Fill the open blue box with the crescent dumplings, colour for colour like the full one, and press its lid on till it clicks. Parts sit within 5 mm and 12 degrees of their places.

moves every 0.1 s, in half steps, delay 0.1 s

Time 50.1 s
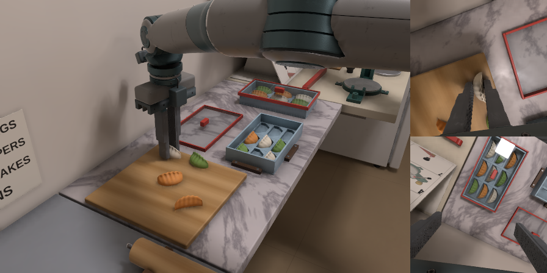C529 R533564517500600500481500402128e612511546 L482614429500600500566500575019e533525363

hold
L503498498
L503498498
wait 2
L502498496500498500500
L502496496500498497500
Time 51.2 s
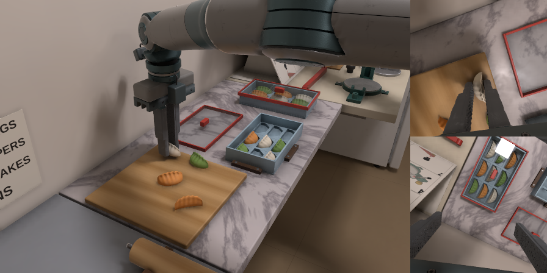C529 R533564517500600500481500402128e612511546 L482611428501600500565500576019e533524363

L515450504500488500500
L530470513502474499500
L557484527503452498500
L580486541506432498500e502466496
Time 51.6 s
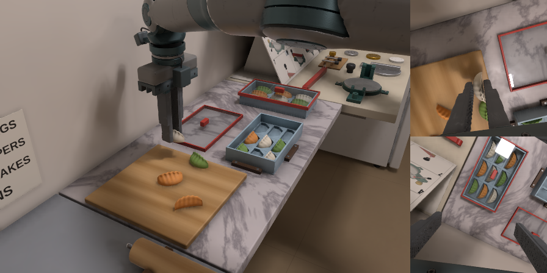C529 R533564517500600500481500402128e612511546 L485603430501600501557499582019e533518361

L596486549506422498500e506456501
L601486552508418497500
L601492552508418497500
L600496551508416497500
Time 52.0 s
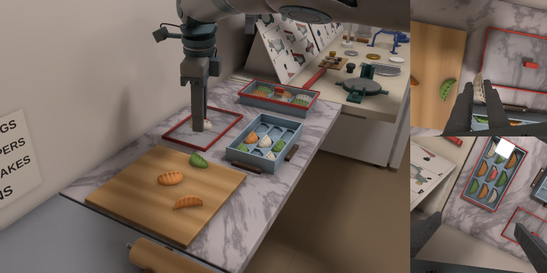C529 R533564517500600500481500402128e612510546 L501601439500600505513495599019e533510360

L600498551507416500500
L601498552507416500500
L601502552506416501500
L598504552507416502500
